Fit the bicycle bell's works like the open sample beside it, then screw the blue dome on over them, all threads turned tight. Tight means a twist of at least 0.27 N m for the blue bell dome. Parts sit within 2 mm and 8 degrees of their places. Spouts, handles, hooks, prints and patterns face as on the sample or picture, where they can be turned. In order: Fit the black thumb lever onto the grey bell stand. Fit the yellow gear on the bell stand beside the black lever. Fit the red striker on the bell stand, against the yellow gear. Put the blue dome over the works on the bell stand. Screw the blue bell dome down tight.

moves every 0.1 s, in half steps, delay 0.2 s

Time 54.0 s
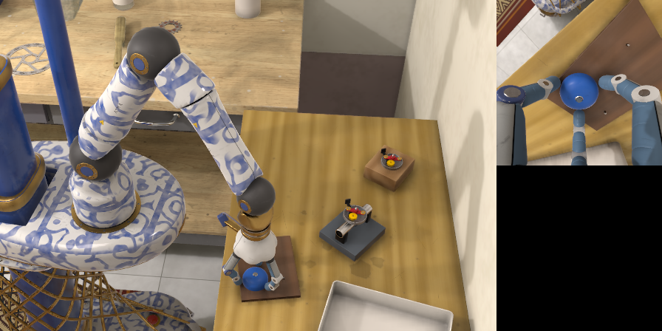C546 R501811472501600500595499533059t500463647i533519646m467519647e451691507

Rt500505500i496498500m505497500
Rt500500499i496498500m500499500
Rt500503499i496498499m504497498
Rt500509497i490494497m511493496
Rt500514496i485491494m518490493
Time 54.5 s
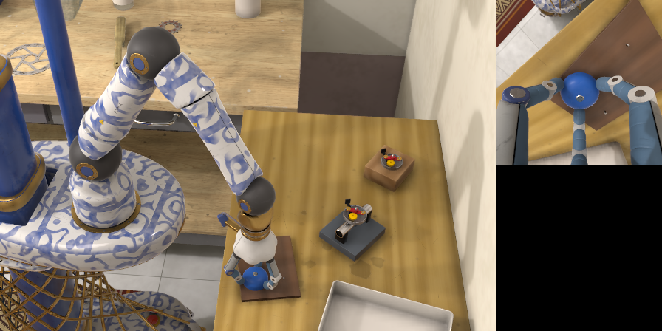C546 R501811472501600500595499533050t500468647i529517647m472517647e451691507

Rt500514495i484491494m518490493
hold
hold
R498488499t500513496
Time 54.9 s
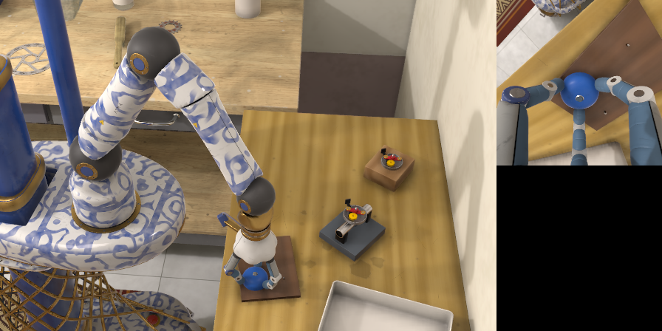C546 R501811472501600500595499533047t500469646i528516646m473516646e451691507

R500476500i484491494
R508460507500496500500
R521450514500488500500
R540452526500472500500
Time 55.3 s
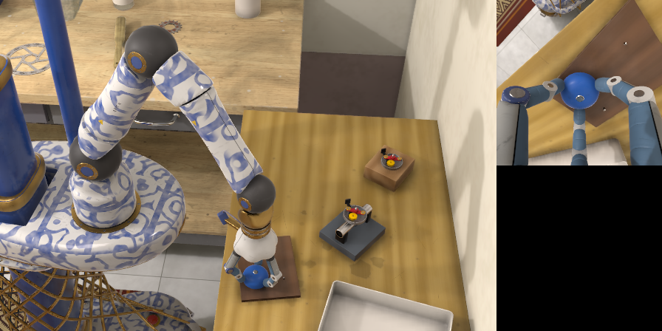C546 R502810471501600500595499533047t500470646i528516646m473516646e449690508

R556458535500456500500
R565464540500438500500
R567468542501422498500
R567472542502412499500e548524500
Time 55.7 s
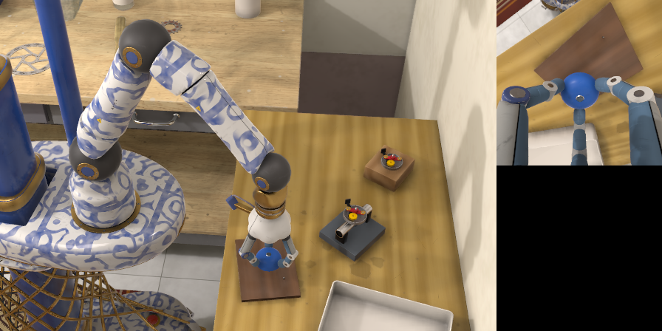C546 R508799476501600500588499547047t500470646i528516646m473516646e448689510

R567474542502410499500
R569476543501408498500
R569476543501408498500
R571478544501406498500
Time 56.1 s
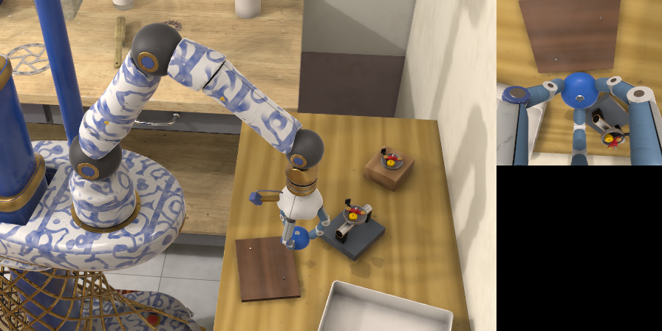C546 R526792486500600501539499592047t500470646i528516646m473516646e453692510

R571482544501406498500
R568486545501408498500
R566488544502412501500
R560494538502426499500
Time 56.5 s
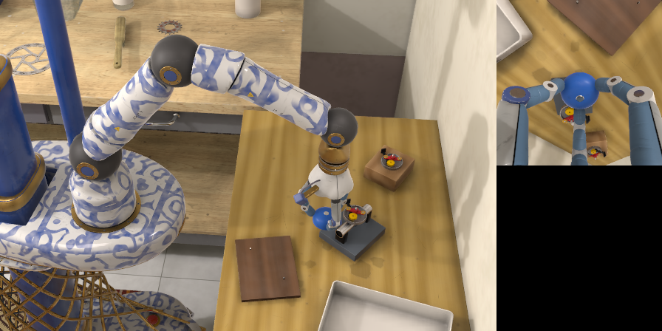C546 R542787495500600501470499595047t500470646i528516646m473516646e462698509

R549502531501440498500
R529506521501458498500
R513510512501476498500
R503508503501488498500
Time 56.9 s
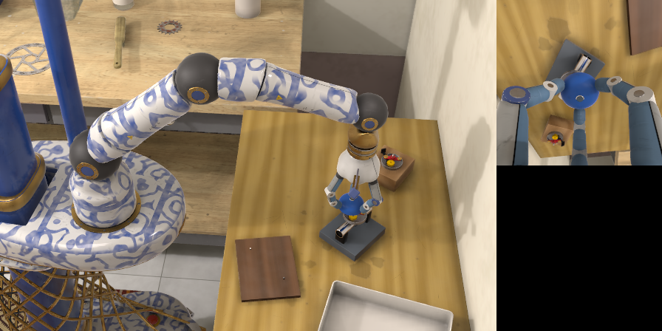C546 R554785503499600501426498568047t500470646i528516646m473516646e473707508

hold
hold
R496500501
hold
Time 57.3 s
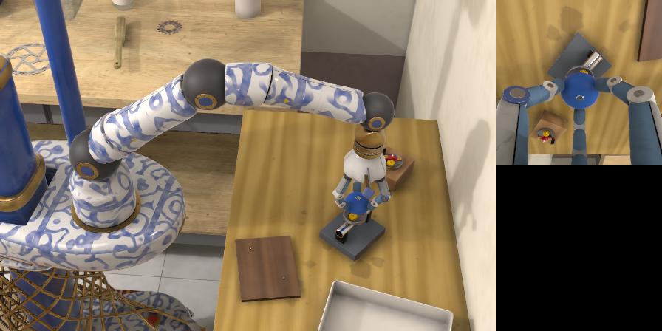C546 R558786505499600501416499554047t500470646i528516646m473516646e475709508

hold
R495512503
R493522502
R493524502499500498500
R496522501
R496518501
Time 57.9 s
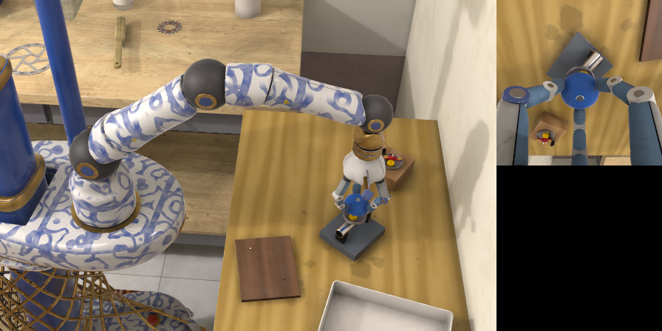C546 R557789505499600501416499554047t500470646i528516646m473516646e475709508

R496514501
R496508501
hold
hold
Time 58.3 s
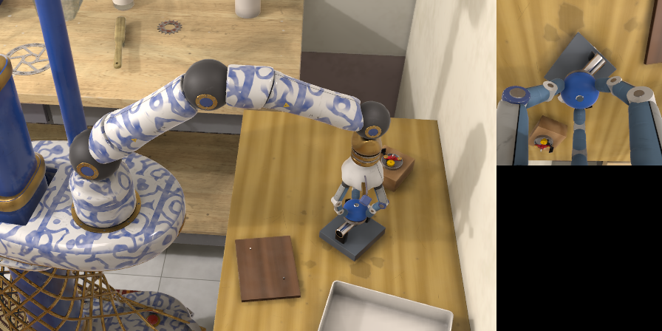C546 R557793505500600500416500554046t500469646i528516646m473516646e475710508

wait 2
R496504501498524499500t500511497i486492495m514491495
R496504501498552499500t500510497i487493495m512492495
R496504501500580500500t500509498i488493496m511492496e521522521
R496504501500604500500t500509497i488494496m510492496
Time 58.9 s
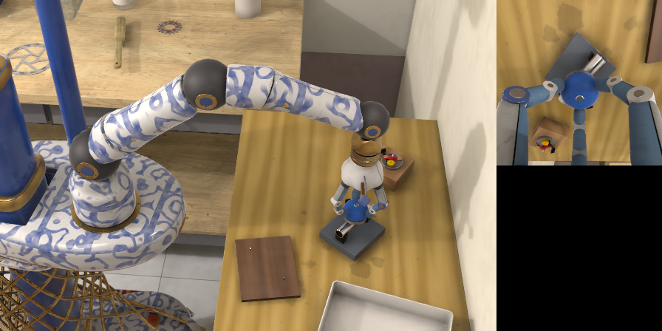C546 R557793505501600500420501560047t500469646i528516646m473516646e475709509

R495504503498614499500t500508497i489495496
R496506501500616500500m509493497
R498506501500616500500t500508498i490495497m509494497
R498504501499616502500i491495497
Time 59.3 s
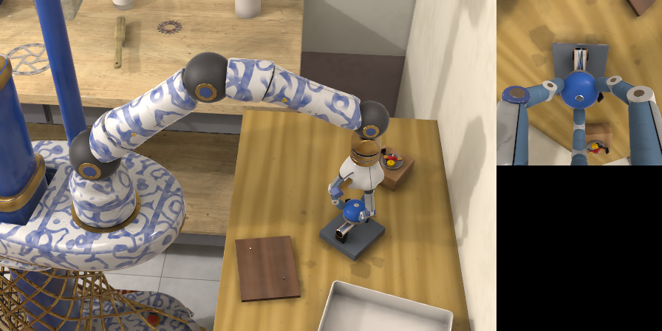C546 R557793505501600499479501598047t500468646i528515646m473515646e475709514

R496504501499618502500
R496506501498620499500i491496497
R496506501498618499500
R498504501500618500500
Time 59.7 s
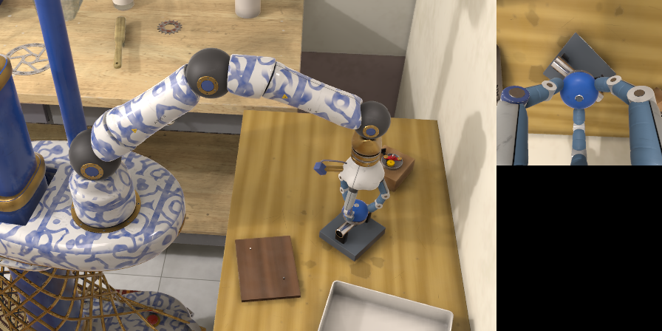C546 R557793505500600500551500586047t500468647i528515646m473515646e476710518

R498504501500616500500e525534522
R497506503500618500500
R497506503498616499500
R498504501500616500500
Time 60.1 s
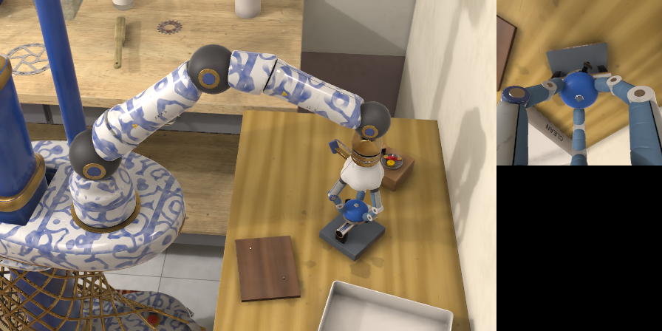C546 R557793505500600500600500504047t500468647i528515646m473515646e477711523

R498506501500618500500
R498506501498618499500
R498504501498616499500
R498506501498618499500
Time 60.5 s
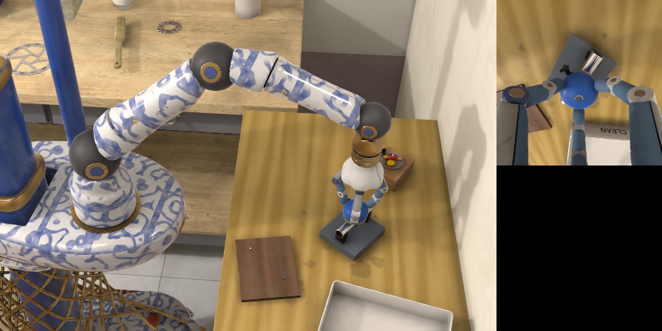C546 R557793505499600501575501434047t500468647i528515646m472515646e478713527

R498506501500618500500
R498506501500616500500e524536517
R498506501498618499500
R498506501498618499500
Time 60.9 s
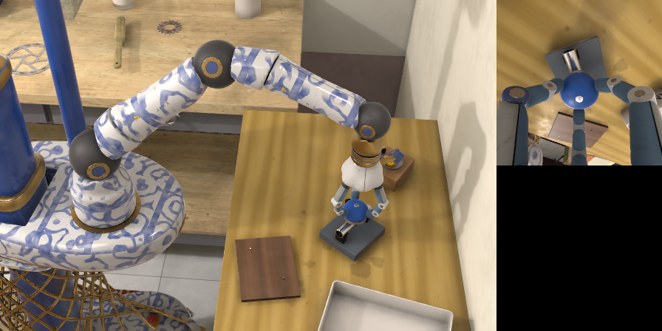C546 R557793505500600501487501401047t500469647i528516646m472516646e479715531

R496504501498618499500
R496506501498614501500
R498506501498594501500
R498504501500566500500
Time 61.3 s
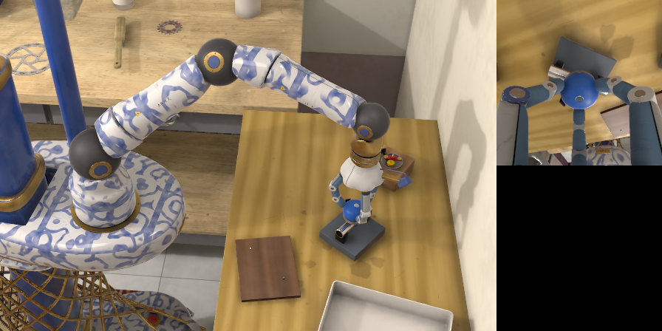C546 R557793506501600501416501446047t500469646i528516646m472516646e479717537

R496504501500536500500
hold
hold
R496502501t500506498i493495498m507495498
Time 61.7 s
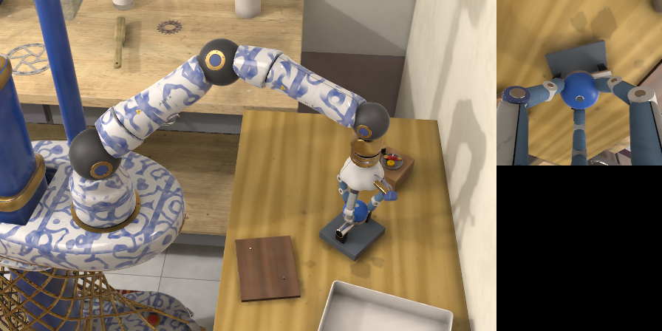C546 R558793506501600501400501495047t500469646i528516646m473516646e480719539

R496498501500496500500t500502499i498498499m502498499
R496494501500488500500t500499500i501500500m499500500
R496492499500476500500t500499500i501501500m499501500
R496494499500438500500t500498500i502501500m498501500
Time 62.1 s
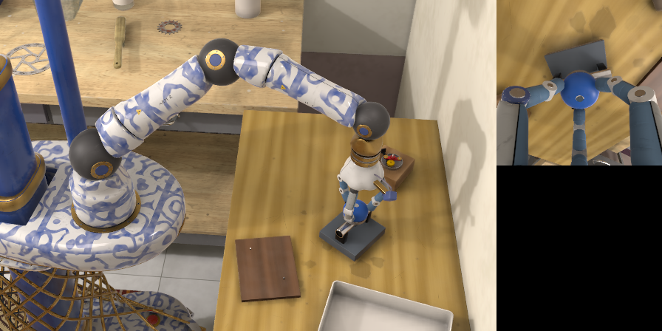C546 R557793506501600501400501494048t500469646i528516646m472516646e480719539

R496498501500402500500t500498500m498502500e515512477
R496500501500386500500t500497500i501500500
R496500501500384500500
R496500501502382499500i500500501
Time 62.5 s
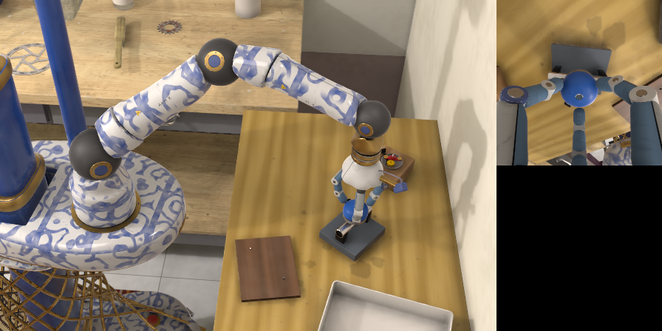C546 R557792505500600501408500462051t500467646i530517646m471517646e479718537

R496500499502382499500
R496500501502384501500
R498500501500384500500i500501500e516516475
R496500501500384500500
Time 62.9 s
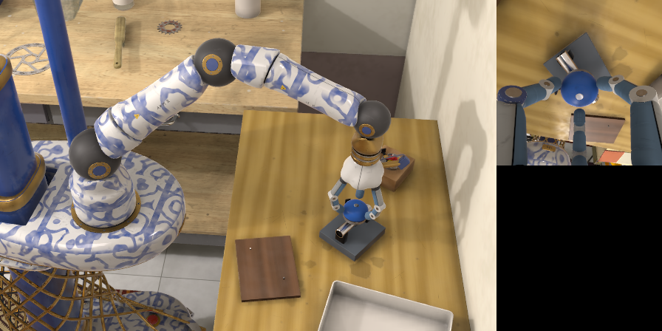C546 R557792505500600501481501402054t500465647i531517647m470518646e478714532

R496500501502384501500
R496500499502382501500
R496502501502382501500
R496502501502384501500e514518479
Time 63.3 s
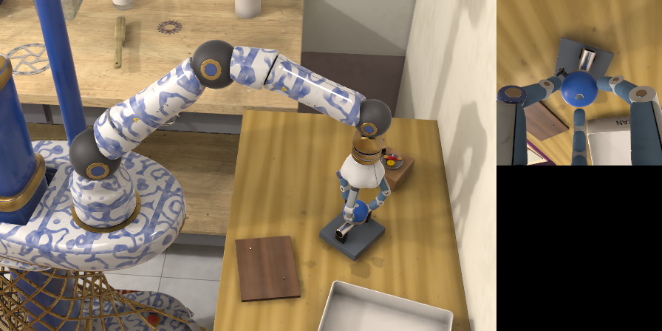C546 R557791505499600500564501423055t500465647i531518647m470518646e478713528

R496500499502384499500
R496500501502384501500
R496500501500384500500
R496502501500382500500
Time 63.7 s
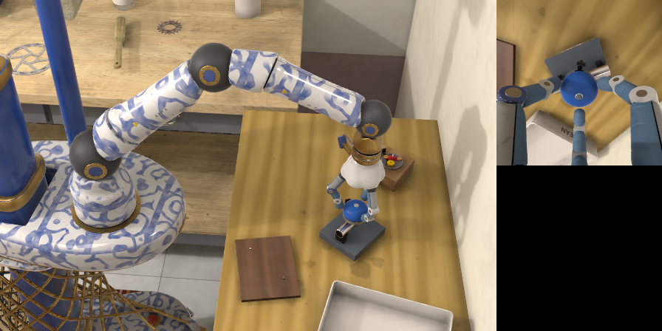C546 R557792505499600500600501502055t500465647i531518647m470518646e477711523

R496500501502382501500
R496500501502382499500
R496500501502382499500
R496500501500382500500
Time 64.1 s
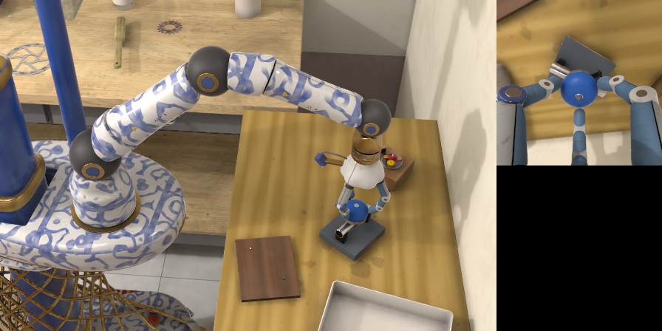C546 R557792505499600499563501578055t500465647i531518647m470518646e476710518

R498500501500384500500e518522482
R498500501500382500500
R496500501502386501500
R496502499502408501500
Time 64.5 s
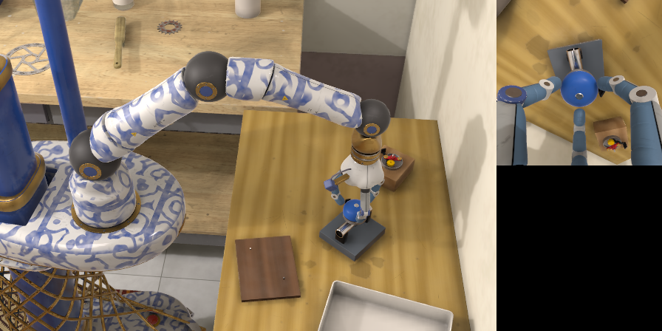C546 R557792505500600499490501599055t500465647i531518647m470518646e475709514

R496502499501436498500
R496500501501466498500
hold
hold
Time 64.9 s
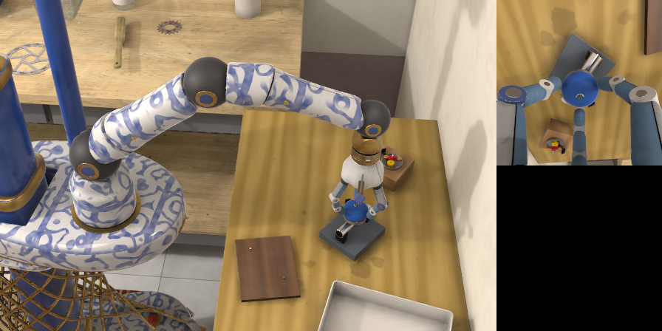C546 R557792505500600500422501562055t500465647i531518647m470518646e475709509

hold
R496502501500502500500t500505500i496497500m504497500
R496504501500504500500
R496504501500512500500t500505500i496497500
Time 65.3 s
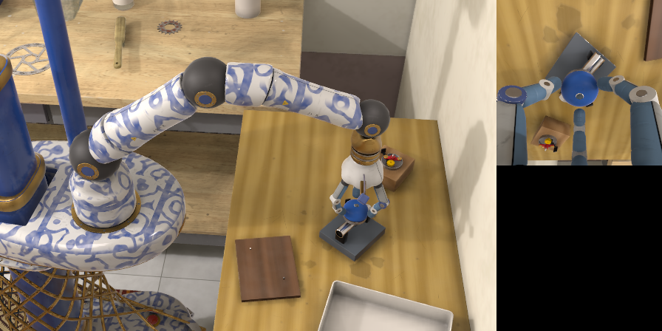C546 R557791505501600500419501558055t500465647i531518647m470518646e475709509

R494502500500526500500t500505500i496497500m504498500
R496502501500562500500t500502499i496498499m503498499
R496502501498598499500t500506498i492497497m507496497
R496504501498614499500
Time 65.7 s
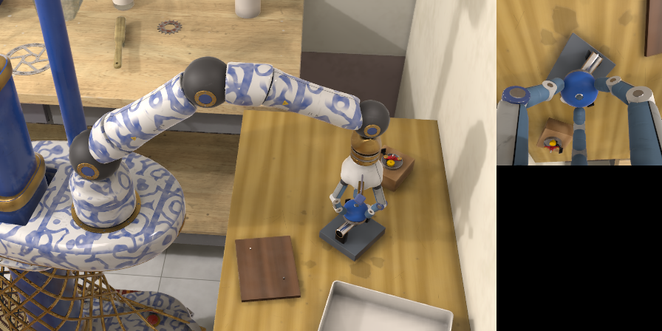C546 R557792505501600500423500564047t500469647i528516647m473516647e475709510

R496502499498616499500m506496498
R496502499500618500500i494498498e524526526
R496502501500620500500i494497498
R496502501498618501500t500504499m506495498
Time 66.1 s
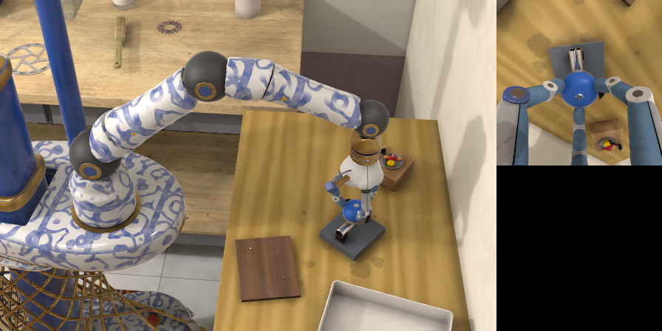C546 R557792505501600499495501600045t500470646i526515646m473516646e475709514

R496504501498616501500
R496504501498616499500
R496502499500618500500
R496502499500620500500
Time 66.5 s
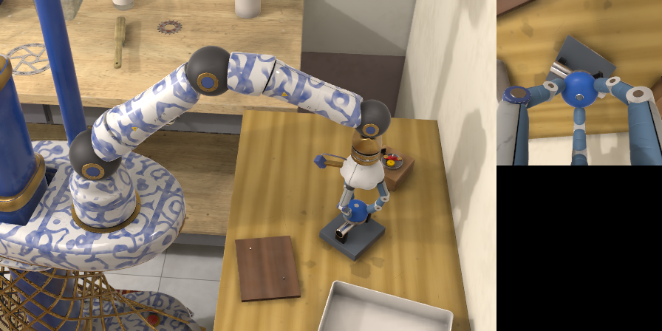C546 R557792505499600499574501567045t500470646i527515646m473516646e476710520

R496504499498620499500
R496504501498620499500
R496504501498618499500
R496504499498618499500e523534519
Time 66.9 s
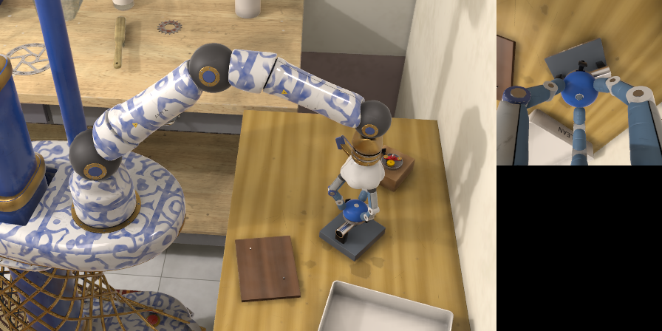C546 R557792505499600500599501484045t500470646i527515646m474516646e477711524

R496504499500618500500
R496504499500618500500
R496504501498618499500
R496504501498620499500i493499499m505496499
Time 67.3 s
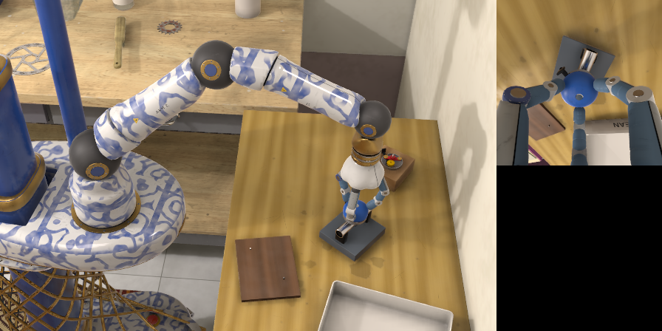C546 R557792505499600500560501420045t500470646i527515646m474515646e478713529

R496504501498618499500
R496504499498616501500
R496504499498618501500e525538516
R496504501498618499500
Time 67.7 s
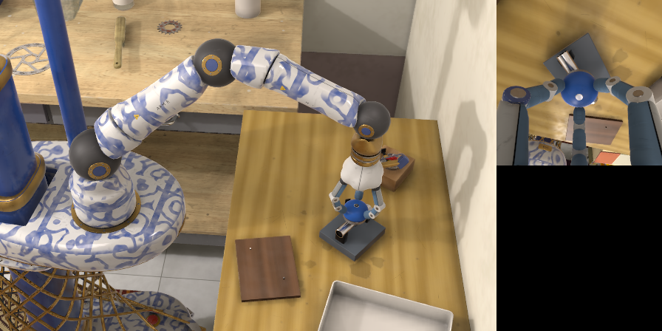C546 R557792505500600501475501403045t500470646i527515646m474515646e478715533

R496504501498614499500
R496504501500592500500
R496504501500564500500
R496504501500534500500
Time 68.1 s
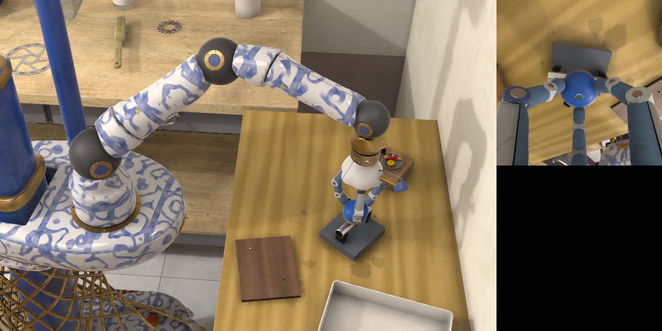C546 R557792505500600500405501468045t500470646i526515646m473515646e480718538

R496504501500512500500
hold
hold
R496504501500498500500t500503499i496498499m504497499
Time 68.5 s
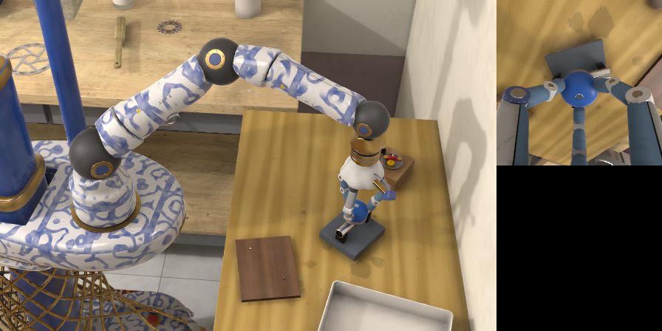C546 R557792505501600501400501498045t500470646i526515646m474515646e480719539

R496502501500496500500t500501500i498499500m501499500
R496502501500488500500t500499500i501500500m499500500
R496500501500472500500t500499500i501501500m499501500
R496500501500436500500t500498500i502501500m498501500
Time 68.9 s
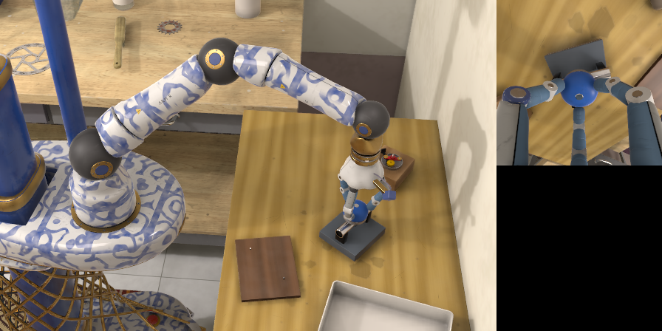C546 R557792505501600501400501496045t500469646i527516647m473515647e480719539

R496502499500402500500t500498500i502501500m498502500e516514475
R496502499500384500500t500497500i503501500m497502500
R496500501502382501500t500497500
R496498501502382501500t500499500
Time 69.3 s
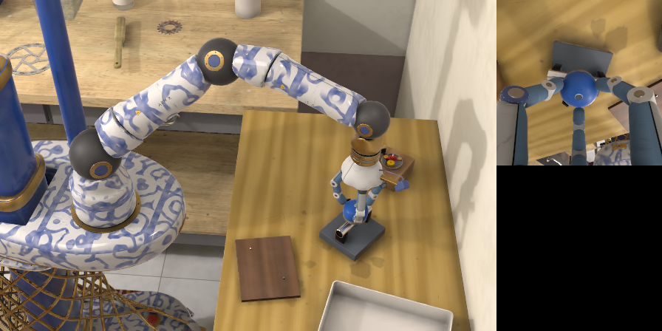C546 R557792505500600501412500453049t500467647i528517647m471516647e479718537

R496500501502384499500t500499500
R496500501501382498500
R496500499501380498500e516514475
R496500501502382501500
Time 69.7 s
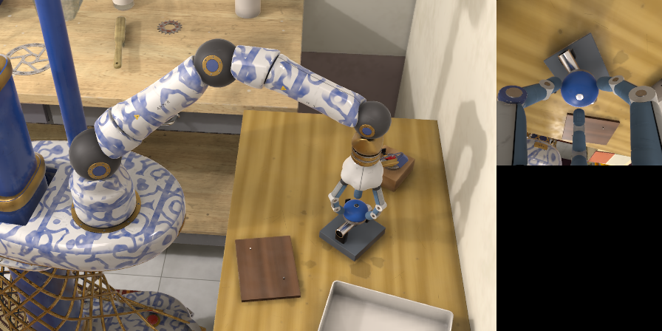C546 R557792505499600501491501400054t500465647i530518647m469517647e478715532

R498500501502382501500
R496500499500382500500
R496502501500382500500
R496500501502384501500
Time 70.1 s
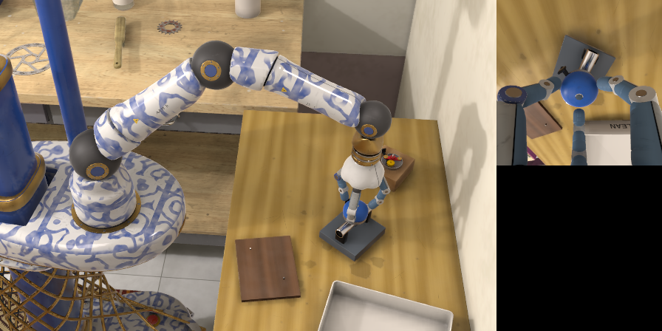C546 R557792505499600500572501431055t500465647i530518647m469517647e478713528

R496500501502382501500
R496500501502382501500e516516480
R496500501500382500500
R496502501501382498500
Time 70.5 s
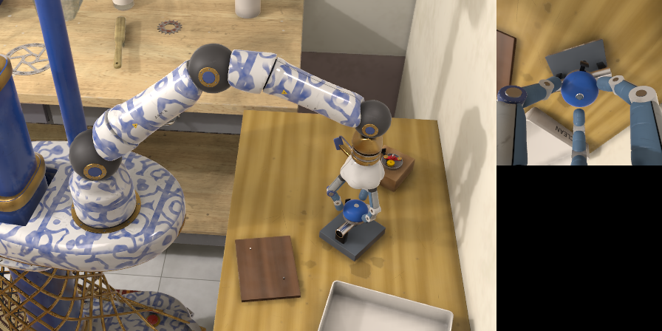C546 R557792505499600500599501512055t500465647i530518647m469517647e477711523

R496502501502382499500
R496500499502382501500
R496500499500382500500
R496500501500382500500
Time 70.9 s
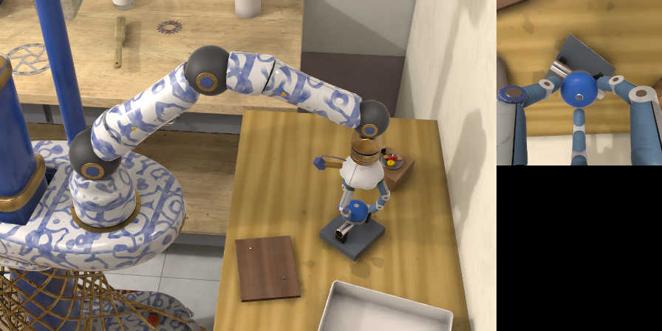C546 R557792505500600500554500584055t500465647i530518647m469517647e476709519

R496500501500382500500
R496500501502384501500e516524480
R496500501502386501500
R498500501501408498500
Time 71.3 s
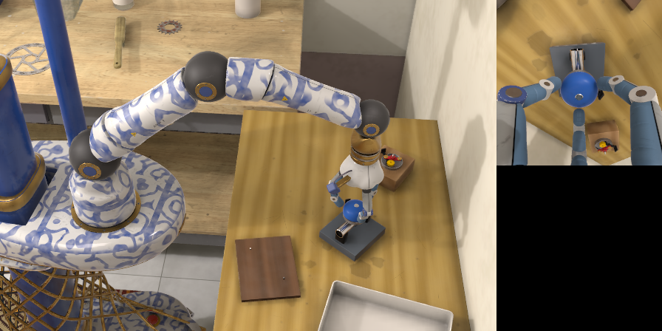C546 R557792505500600499468501595055t500465647i530518647m469517647e475709513

R496502499501436498500
R496502501500466500500
R496500501500490500500
hold
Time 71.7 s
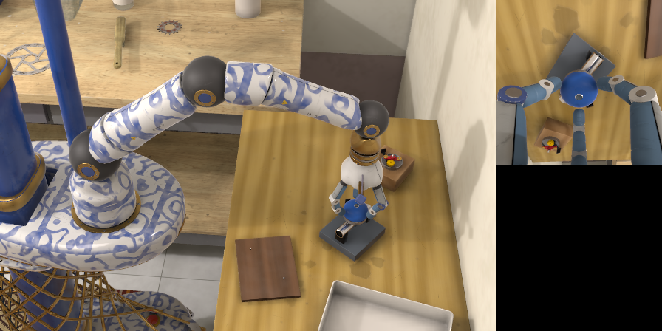C546 R557792505501600500420501559055t500465647i530518647m469517647e474709510

hold
R498502501t500503500i497498500m503499500
R498502501500504500500t500505500i495497500m505498500
R496502501500512500500t500505500
R496502501500526500500t500505500i495497500m505497500
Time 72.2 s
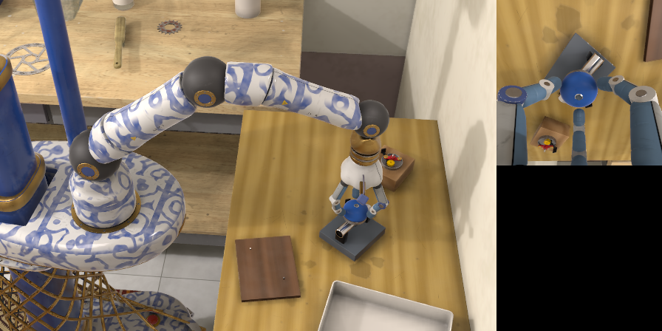C546 R557792505501600500419501558054t500465647i530518647m469517647e475709509

R496502501500562500500t500502499i497499499m502498499
R496502501498598499500t500505498i493497497m506496497
R496502501498616499500t500506498i492496497m507495497
R498502501500618500500
